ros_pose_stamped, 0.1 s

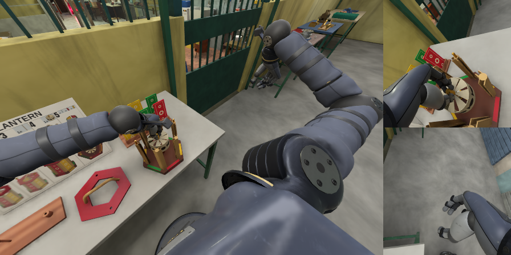R 318 -642 277, 26 16 -95, -41 -88 -26, 36, tips 15 21 124, 24 72 125, 6 72 125, -10 40 66, -21 39 60. L 455 -163 171, 0 0 -100, -70 71 0, 5, tips 15 -35 124, 24 -55 126, 6 -55 125, -10 -42 56, -22 -41 51. Base. Camera 109 -52 596, 49 -44 -75, -66 -75 0
right_pose: {position: {x: 0.3179, y: -0.6424, z: 0.2768}, orientation: {x: -0.962, y: 0.224, z: -0.110, w: 0.109}}
right_gripper: {position: 0.0364}
right_thumb: {thumb_x: 0.0145, thumb_y: 0.0209, thumb_z: 0.1244}
right_index: {index_x: 0.0242, index_y: 0.0724, index_z: 0.1254}
right_middle: {middle_x: 0.0060, middle_y: 0.0721, middle_z: 0.1253}
right_ring: {ring_x: -0.0098, ring_y: 0.0400, ring_z: 0.0663}
right_little: {little_x: -0.0211, little_y: 0.0387, little_z: 0.0600}
left_pose: {position: {x: 0.4545, y: -0.1627, z: 0.1713}, orientation: {x: -0.378, y: 0.926, z: -0.002, w: 0.001}}
left_gripper: {position: 0.0054}
left_thumb: {thumb_x: 0.0152, thumb_y: -0.0347, thumb_z: 0.1243}
left_index: {index_x: 0.0239, index_y: -0.0549, index_z: 0.1256}
left_middle: {middle_x: 0.0059, middle_y: -0.0553, middle_z: 0.1252}
left_ring: {ring_x: -0.0099, ring_y: -0.0421, ring_z: 0.0561}
left_little: {little_x: -0.0217, little_y: -0.0408, little_z: 0.0511}
base: {forward: 0.0000, left: 0.0000, turn_left: 0.000}

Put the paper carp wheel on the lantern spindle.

right_pose: {position: {x: 0.3178, y: -0.6423, z: 0.2769}, orientation: {x: -0.962, y: 0.224, z: -0.110, w: 0.109}}
right_gripper: {position: 0.0366}
right_thumb: {thumb_x: 0.0147, thumb_y: 0.0206, thumb_z: 0.1245}
right_index: {index_x: 0.0241, index_y: 0.0725, index_z: 0.1254}
right_middle: {middle_x: 0.0060, middle_y: 0.0722, middle_z: 0.1252}
right_ring: {ring_x: -0.0098, ring_y: 0.0400, ring_z: 0.0664}
right_little: {little_x: -0.0209, little_y: 0.0387, little_z: 0.0599}
left_pose: {position: {x: 0.4561, y: -0.1643, z: 0.1691}, orientation: {x: -0.379, y: 0.926, z: -0.002, w: 0.001}}
left_gripper: {position: 0.0000}
left_thumb: {thumb_x: 0.0161, thumb_y: -0.0455, thumb_z: 0.1204}
left_index: {index_x: 0.0222, index_y: -0.0479, index_z: 0.1230}
left_middle: {middle_x: 0.0063, middle_y: -0.0497, middle_z: 0.1222}
left_ring: {ring_x: -0.0104, ring_y: -0.0416, ring_z: 0.0567}
left_little: {little_x: -0.0210, little_y: -0.0401, little_z: 0.0518}
